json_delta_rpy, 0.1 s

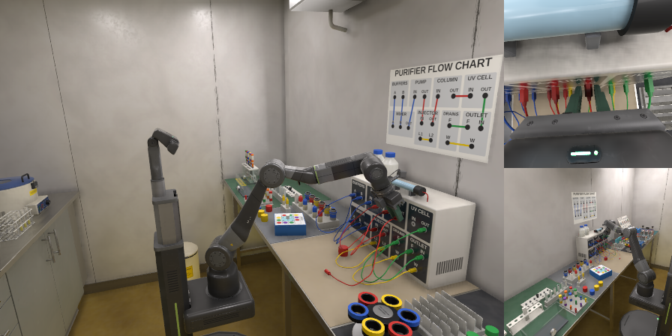R 682 -334 223, 51 -1 -86, -3 -100 0, 23. Base. Camera -123 -1185 683, 27 93 -23, 96 -29 -4

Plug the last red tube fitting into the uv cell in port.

{"arm": {"position": {"x": -1.4, "y": -0.1, "z": 1.8}}}
